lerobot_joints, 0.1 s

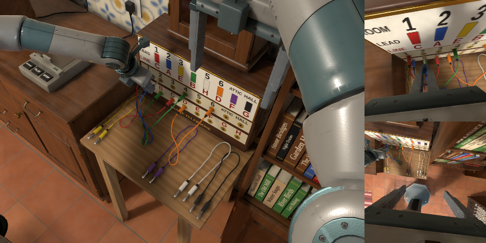R joints 143 13 -104 66 -42 110 -128, 529 -60 550, 0 0 -100, 6 -100 0, 128. L joints 113 51 -117 107 -104 63 64, 696 320 137, 45 2 -89, 6 -100 0, 11. Torso joints 523. Base. Camera 183 -230 917, 48 37 -79, 64 -77 3
{"right_j1.pos": 143.0, "right_j2.pos": 12.7, "right_j3.pos": -103.9, "right_j4.pos": 66.1, "right_j5.pos": -42.0, "right_j6.pos": 109.9, "right_j7.pos": -127.6, "right_grip.pos": 100, "left_j1.pos": 112.9, "left_j2.pos": 50.7, "left_j3.pos": -117.2, "left_j4.pos": 107.3, "left_j5.pos": -103.7, "left_j6.pos": 63.1, "left_j7.pos": 63.9, "left_grip.pos": 9, "t1.pos": 522.9, "forward.pos": 0.0, "left.pos": 0.0, "turn_left.pos": 0.0}

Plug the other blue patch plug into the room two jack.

{"right_j1.pos": 143.0, "right_j2.pos": 12.7, "right_j3.pos": -103.9, "right_j4.pos": 66.1, "right_j5.pos": -42.0, "right_j6.pos": 109.9, "right_j7.pos": -127.6, "right_grip.pos": 100, "left_j1.pos": 112.7, "left_j2.pos": 50.4, "left_j3.pos": -117.2, "left_j4.pos": 106.9, "left_j5.pos": -103.6, "left_j6.pos": 63.0, "left_j7.pos": 63.8, "left_grip.pos": 0, "t1.pos": 522.9, "forward.pos": 0.0, "left.pos": 0.0, "turn_left.pos": 0.0}
